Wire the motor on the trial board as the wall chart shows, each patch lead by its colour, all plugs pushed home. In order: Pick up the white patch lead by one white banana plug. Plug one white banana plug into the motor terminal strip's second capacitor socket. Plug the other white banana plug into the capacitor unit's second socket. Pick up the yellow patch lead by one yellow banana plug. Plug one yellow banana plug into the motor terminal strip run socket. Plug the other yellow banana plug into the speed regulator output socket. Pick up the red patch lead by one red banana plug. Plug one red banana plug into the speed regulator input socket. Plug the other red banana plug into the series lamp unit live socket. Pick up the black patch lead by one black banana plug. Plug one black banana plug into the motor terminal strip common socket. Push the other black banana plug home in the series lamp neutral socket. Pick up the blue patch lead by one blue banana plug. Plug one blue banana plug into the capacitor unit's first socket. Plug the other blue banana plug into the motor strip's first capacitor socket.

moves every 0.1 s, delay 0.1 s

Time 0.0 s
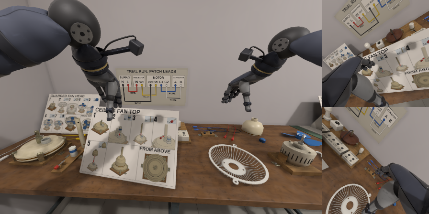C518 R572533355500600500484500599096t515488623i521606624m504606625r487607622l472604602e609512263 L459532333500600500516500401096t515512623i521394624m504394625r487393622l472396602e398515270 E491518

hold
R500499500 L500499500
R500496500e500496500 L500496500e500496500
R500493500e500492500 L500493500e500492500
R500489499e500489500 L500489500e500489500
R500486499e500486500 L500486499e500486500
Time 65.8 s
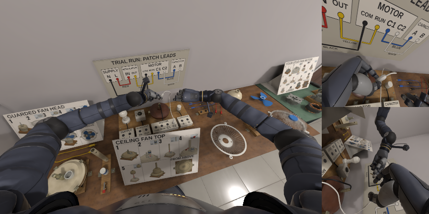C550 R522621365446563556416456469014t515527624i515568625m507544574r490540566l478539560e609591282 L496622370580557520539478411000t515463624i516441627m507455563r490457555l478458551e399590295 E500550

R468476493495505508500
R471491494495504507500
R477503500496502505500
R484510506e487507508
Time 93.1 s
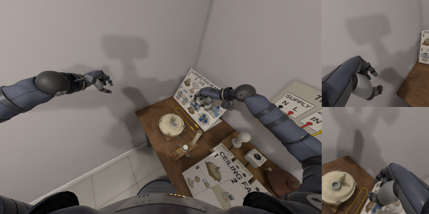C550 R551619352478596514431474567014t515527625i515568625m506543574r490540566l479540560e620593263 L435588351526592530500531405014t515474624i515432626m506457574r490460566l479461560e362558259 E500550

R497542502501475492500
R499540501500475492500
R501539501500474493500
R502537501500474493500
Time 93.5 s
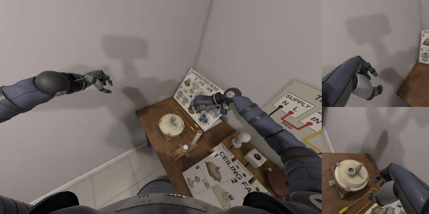C550 R550637352485599507408483536014t515527625i515568625m506543574r490540566l479540560e613598270 L435588351526592530500531405014t515474624i515432626m506457574r490460566l479461560e362558259 E500550

R503537500499474493500
R506536499499474493500
R507534498499474494500
R508533498499474495500
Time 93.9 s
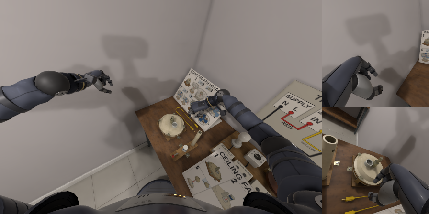C550 R553654352493600501400493497014t515527625i515568625m506543574r490540566l479540560e603601280 L435588351526592530500531405014t515474624i515432626m506457574r490460566l479461560e362558259 E500550

R509533497499475495500
R509533497499477495500
R507531498499481496500
R504526498499487498500
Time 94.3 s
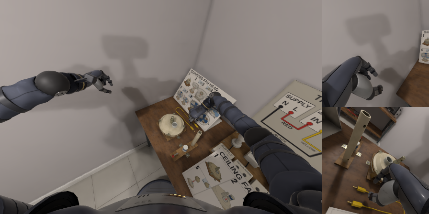C550 R557668351499600497408498462014t515527625i515568625m506543574r490540566l479540560e591601290 L435588351526592530500531405014t515474624i515432626m506457574r490460566l479461560e362558259 E500550

R502520498500492499500
R502511499500496499500
hold
hold
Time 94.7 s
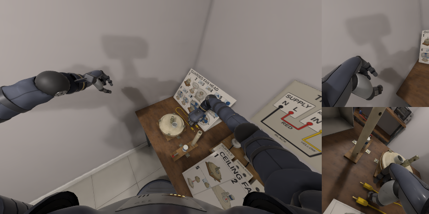C550 R558676350501600496412499452014t515527625i515568625m506543574r490540566l479540560e583601295 L435588351526592530500531405014t515474624i515432626m506457574r490460566l479461560e362558259 E500550

R500500500
hold
Re504502499 L500503500e500503500
Re507506498 L500508500e500508500
Re508509497 L500510500e500511500
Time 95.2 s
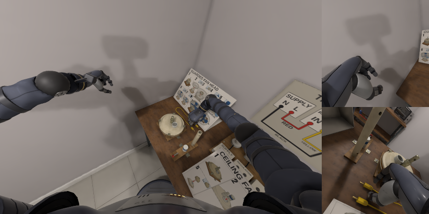C550 R558675350501600497412500452014t515527625i515568625m506543574r490540566l479540560e584600295 L435588351526592530500531405014t515474624i515432626m506457574r490460566l479461560e362557259 E500550

Re507509498 L500510500e500511500
R500500500 L500508500e500508500
hold
hold
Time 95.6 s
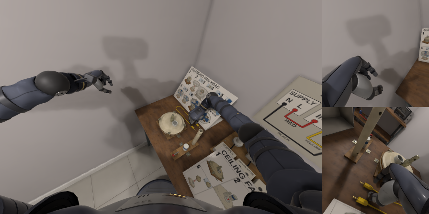C550 R558671350501600497412500452014t515527625i515568625m506543574r490540566l479540560e586600294 L435588351526592530500531405014t515474624i515432626m506457574r490460566l479461560e362558259 E500550

hold
hold
R500505496501499500500
R501510492501498500500
R501513490500498499500
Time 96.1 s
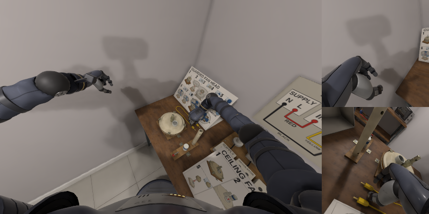C550 R558672349501600497413500451014t515527625i515568625m506543574r490540566l479540560e587600293 L435588351526592530500531405014t515474624i515432626m506457574r490460566l479461560e362558259 E500550

R501514492500498500500
R500513494
R500509497
R499505499
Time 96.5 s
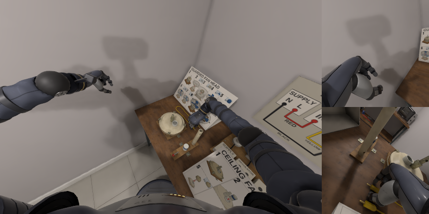C550 R558678346501600497414500449014t515527625i515568625m506543574r490540566l479540560e587603291 L435588351526592530500531405014t515474624i515432626m506457574r490460566l479461560e362558259 E500550

R500504499
Rt499506500i500496501
hold
Ri500495500
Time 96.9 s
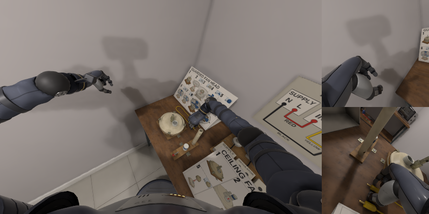C550 R558678346502600498414500449013t515527625i515567626m506543574r490540566l479540560e587603292 L435588351526592530500531405014t515474624i515432626m506457574r490460566l479461560e362558260 E500550

Rt500506499i501492499
R502504500500500499500t500506500
hold
Rt500504500i501493500
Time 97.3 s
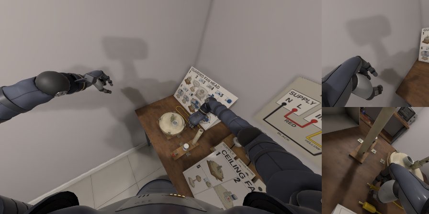C550 R558677346501600497414500449003t515535625i515563626m506543574r490540566l479540560e587603292 L435588351526592530500531405014t515474624i515432626m506457574r490460566l479461560e362558260 E500550

Rt500504500i500496500
R502504500t501506498i501493498l500500499
Rt502513495i502487495m500500497r500500497l500500497
Rt502518493i503482493 L501500501
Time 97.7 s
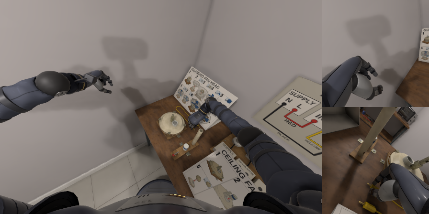C550 R558677346501600497414500449000t515537625i515561626m506544574r490540566l479540559e587603292 L435588351526592530500531405014t515474624i515432626m506457574r490460566l479461560e362558260 E500550

Rt502516493m500500497r500500497
Rt501516494i503482493m500500497r500500497l501501498
Rm500500497l501501498
R502502501m500500497r500500497l501501498
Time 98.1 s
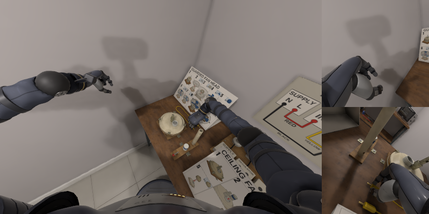C550 R558678346501600497414500449000t515539624i515561626m506544570r490540562l479540556e587603292 L435588351526592530500531405014t515474624i515432626m506457574r490460566l479461560e362558260 E500550

R502500501t502516494m500500497r500501497l500500498
R502496501
R501492500m500500497r500501497l500500498
R500488500
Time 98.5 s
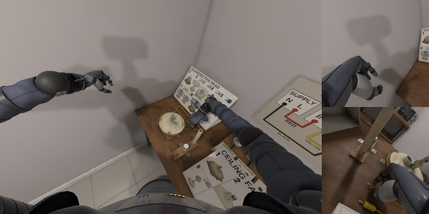C550 R558676346502600497414500449000t515538624i516560625m506544567r490541559l479541553e587603291 L435588351526592530500531405014t515474624i515432626m506457574r490460566l479461560e362558259 E500550

R500485499m500500497r500501498l500501498
R500487500 L499500499
hold
Rm500501499r499501499
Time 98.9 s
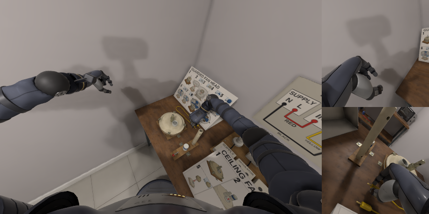C550 R558671346502600497414501449000t515538624i516560625m506544564r490542556l478542551e590602290 L435588351526592530500531405014t515474624i515432626m506457574r490460566l479461560e362558259 E500550

R500500500 L501500501
hold
hold
R501489500
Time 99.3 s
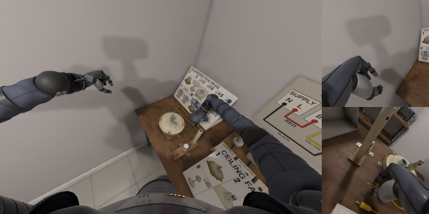C550 R558671346502600497414500449000t515538624i516560625m506545563r489543556l478542551e590602290 L435588351526592530500531405014t515474624i515432626m506457574r490460566l479461560e362558259 E500550

R500476500
R500465500501500501500 L500500499
R500459500
R500452501501501501500
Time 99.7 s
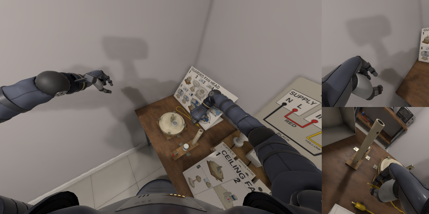C550 R558660346501600498414500449000t515538624i516560625m506545563r489543556l478542551e594600289 L435588351526592530500531405014t515474624i515432626m506457574r490460566l479461560e362558259 E500550

R499448502502501502500e517483500
R499447503502501502500
R500447503503502503500
R499446505504502504500
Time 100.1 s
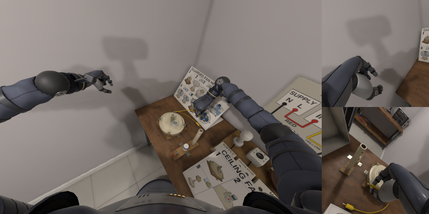C550 R557637347499600502413500451000t515538624i516560625m506545563r489543556l478542551e601593288 L435587351526592530500531405014t515474624i515432626m506457574r490460566l479461560e362558259 E500550

R499446505504502504500
R498447506505502505500
R498448508506503505500
R497448510506503506500
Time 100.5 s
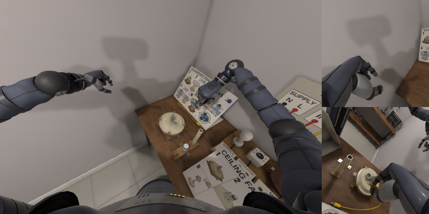C550 R557613350492599510411498454000t515538624i516560625m506545563r489543556l478542551e605586289 L435587351526592530500531405014t515474624i515432626m506457574r490460566l479461560e362558259 E500550

R497448510507503507500e503481506
R497449512508504507500
R497450513509505508500
R495450515510506509500
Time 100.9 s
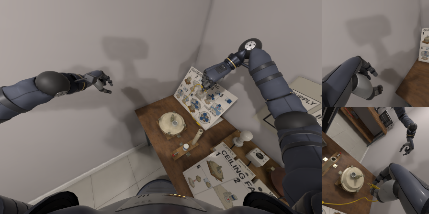C550 R555590356484596522409494458000t515538624i516560625m506545563r489543556l478542551e606579292 L435588351526592530500531405014t515474624i515432626m506457574r490460566l479461560e362558259 E500550

R494451517510506510500
R494452519511507510500
R493453520511508510500 L501499500
R491453521510509510500 L508496498498502499500
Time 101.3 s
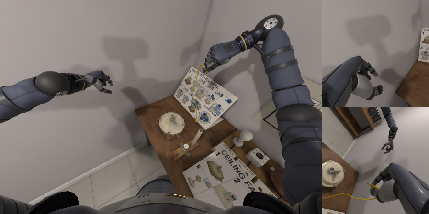C550 R552568364473588539407487466000t515538624i516560625m506545563r489543556l478542551e605573295 L435588351526592530500531405014t515474624i515432626m506457574r490460566l479461560e362558259 E500550

R489454521509510510500 L517492495496503499500
R487453518506510508500e492480510 L526490494495504498500
R485452513502510505500 L535489493494504497500
R482451503497510499500 L542489493495504498500
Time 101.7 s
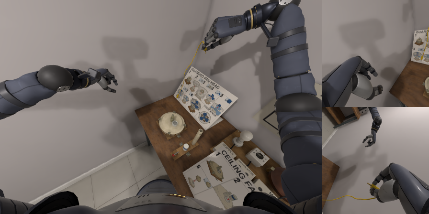C550 R547547373469580552405477478000t515538624i516560625m506545563r489543556l478542551e601566300 L444585349530593523496525403014t515474624i515432626m506457574r490460566l479461560e364558264 E500550

R480453493492509494500 L548489493498505499500
R482458485489506492500 L550491494500505500500
R485466481489503491500 L551493495502505502500e527498541
R489476482492502492500 L552496496504506504500e532496541
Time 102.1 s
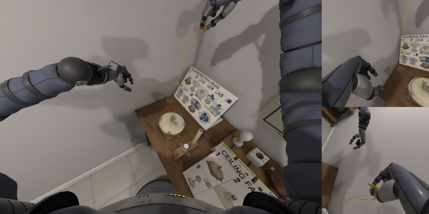C550 R539528369482588544402484491000t515538624i516560625m506545563r489543556l478542551e594549305 L465580346532593518489523403014t515474624i515432626m506457574r490460566l479461560e372558280 E500550

R493484486494501494500 L553498497505507506500e538495541
R498492493 L554501499507507508500
R500498498 L554503500509508510500
L553507501510509512500
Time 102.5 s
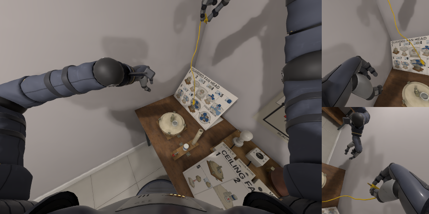C550 R537523364489592537401491494000t515538624i516560625m506545563r489543556l478542551e589539307 L488580345524594523476529407014t515474624i515432626m506457574r490460566l479461560e388556298 E500550

R500500500500500500500 L552509502511510514500e551492530
L551511503512511516500
R500499499 L549514503512512517500
L546516504512513518500
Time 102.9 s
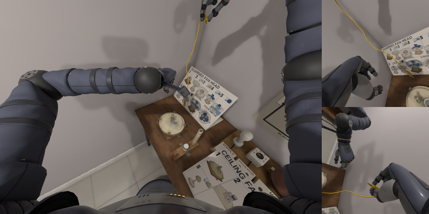C550 R537522364489592537401491494000t515538624i516560625m506545563r489543556l478542551e588539306 L510584347507593537455536418014t515474624i515432626m506457574r490460566l479461560e411554311 E500550

L542518505512514518500e546492510
L537520506512514518500
L532521506511514519500
L528523506510515519500
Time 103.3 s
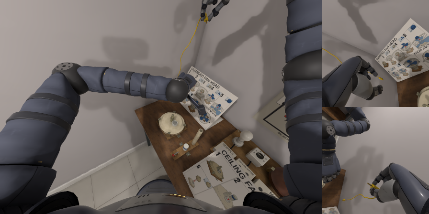C550 R537522364489592537401491494000t515538624i516560625m506545563r489543556l478542551e588539306 L527592350491584553430532437014t515474624i515432626m506457574r490460566l479461560e431551316 E500550

L525523507510515518500
L521524508510515518500e526496499
Re502499499 L517524507508515518500e521498499
L512521506506514516500e511511500
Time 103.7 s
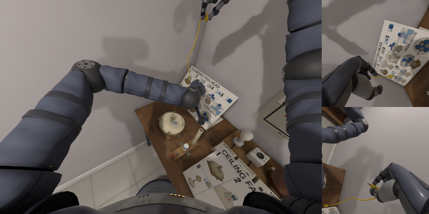C550 R537521364489592537401491494000t515538624i516560625m506545563r489543556l478542551e588538306 L538601353482571568411517459014t515474624i515432626m506457574r490460566l479461560e445549316 E500550

L508518505505513513500e504520500
L505515504504510509500e499520500
Rt503516494i503482493 L502509503503507507500e499516500
L500504501502504504500e497509500
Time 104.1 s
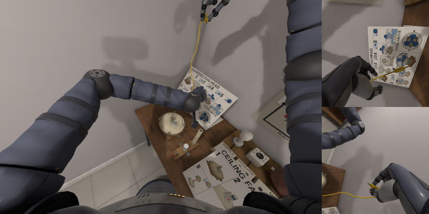C550 R537522364489592537401490494000t515538624i516560625m506545563r489543556l478542551e589538306 L541609356482563576403502475014t515474624i515432626m506457574r490460566l479461560e449556316 E500550

Le497503500
hold
hold
L500500500
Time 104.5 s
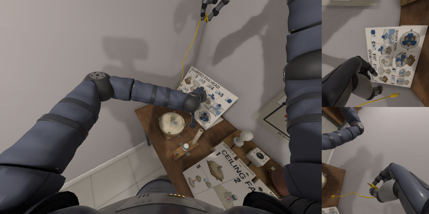C550 R537522364489592537401491493000t515538624i516560625m506545563r489543556l478542551e588538306 L541609356482561577403500478014t515474624i515432626m506457574r490460566l479461560e448558316 E500550

hold
hold
hold
hold
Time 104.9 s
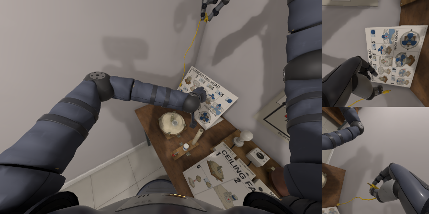C550 R537522364489592537401491494000t516538624i516560625m506545563r489543556l478542551e589538306 L541609356482561577403500478014t515474624i515432626m506457574r490460566l479461560e448558316 E500550

hold
hold
hold
hold
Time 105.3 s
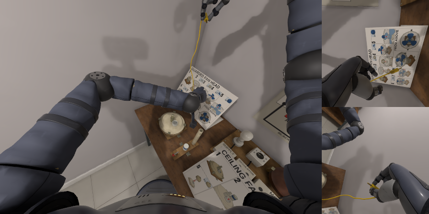C550 R537522364489592537401490494000t516538624i516560625m506545563r489543556l478542551e589538306 L541609356482561577403500478014t515474624i515432626m506457574r490460566l479461560e448558316 E500550

hold
hold
hold
hold
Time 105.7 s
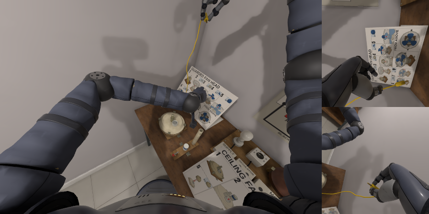C550 R537522364489592537401491494000t516538624i516560625m506545563r489543556l478542551e589538306 L541609356482561577403500478014t515474624i515432626m506457574r490460566l479461560e448558316 E500550

hold
hold
hold
hold
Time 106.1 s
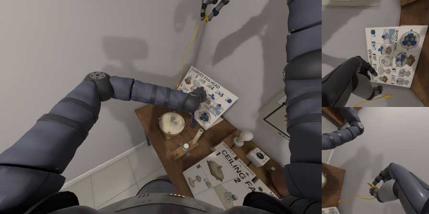C550 R537522364489592537401491494000t516538624i516560625m506545563r489543556l478542551e589538306 L541609356482561577403500478014t515474624i515432626m506457574r490460566l479461560e448558316 E500550

hold
Rt501516495i503481493
hold
hold
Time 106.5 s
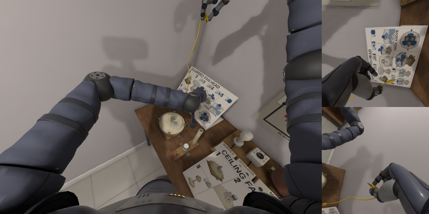C550 R537522364489592537401491494000t515538624i516559625m506545563r489543556l478542551e589538306 L541609356482561577403500478014t515474624i515432626m506457574r490460566l479461560e448558316 E500550

hold
hold
Rt502518493i503483493
hold
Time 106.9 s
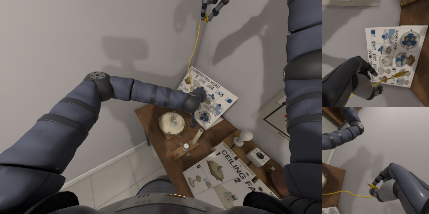C550 R537522364489592537401491494000t515537625i516559625m506545563r489543556l478542551e589538306 L541609356482561577403500478014t515474624i515432626m506457574r490460566l479461560e448558316 E500550

hold
hold
hold
hold
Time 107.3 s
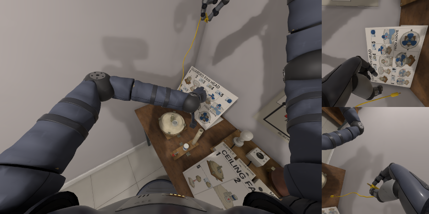C550 R537522364489592537401491494000t515537625i516559625m506545563r489543556l478542551e589538306 L541609356482561577403500478014t515474624i515432626m506457574r490460566l479461560e448558316 E500550

hold
hold
hold
hold
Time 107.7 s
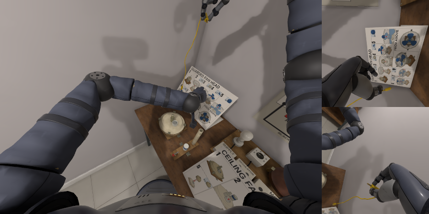C550 R537522364489592537401491494000t515537625i516559625m506545563r489543556l478542551e589538306 L541609356482561577403500478014t515474624i515432626m506457574r490460566l479461560e448558316 E500550

hold
hold
hold
hold
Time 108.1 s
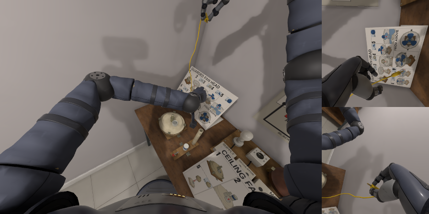C550 R537522364489592537401491494000t515537625i516559625m506545563r489543556l478542551e589538306 L541609356482561577403500478014t515474624i515432626m506457574r490460566l479461560e448558316 E500550

hold
hold
hold
hold
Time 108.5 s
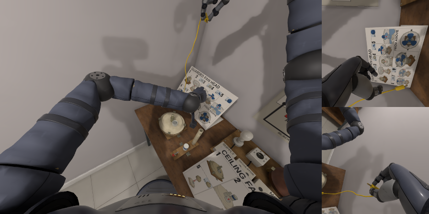C550 R537522364489592537401491494000t515537625i516559625m506545563r489543556l478542551e589538306 L541609356482561577403500478014t515474624i515432626m506457574r490460566l479461560e448558316 E500550

hold
hold
hold
hold
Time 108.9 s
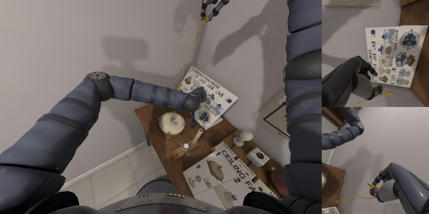C550 R537522364489592537401491494000t515537625i516559625m506545563r489543556l478542551e589538306 L541609356482561577403500478014t515474624i515432626m506457574r490460566l479461560e448558316 E500550

hold
hold
hold
hold
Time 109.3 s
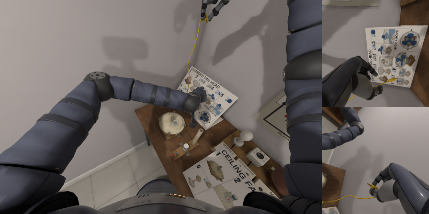C550 R537522364489592537401491494000t515537625i516559625m506545563r489543556l478542551e589538306 L541609356482561577403500478014t515474624i515432626m506457574r490460566l479461560e448558316 E500550

hold
hold
hold
hold
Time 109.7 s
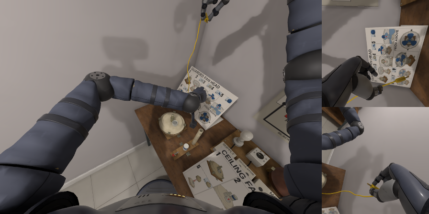C550 R537522364489592537401491494000t515537625i516559625m506545563r489543556l478542551e589538306 L541609356482561577403500478014t515474624i515432626m506457574r490460566l479461560e448558316 E500550

hold
hold
hold
hold
